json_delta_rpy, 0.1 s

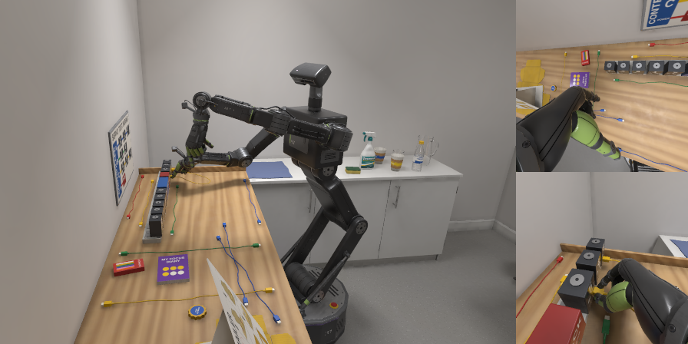R 589 -457 53, 51 -29 -81, -41 -91 6, 1, tips 15 36 124, 16 59 126, 7 45 63, -10 43 56, -22 42 51. L 603 64 324, -45 -19 -87, -80 -35 49, 71, tips 15 12 123, 15 -105 124, 6 -44 75, -10 -40 67, -21 -39 60. Base. Camera 1059 1402 781, -44 -83 -35, -89 46 3

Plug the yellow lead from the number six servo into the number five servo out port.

{"right": {"position": {"x": 0.7, "y": 0.0, "z": 0.2}, "rotation": {"roll": 0.5, "pitch": -0.1, "yaw": -0.4}, "grip": 0.00}}
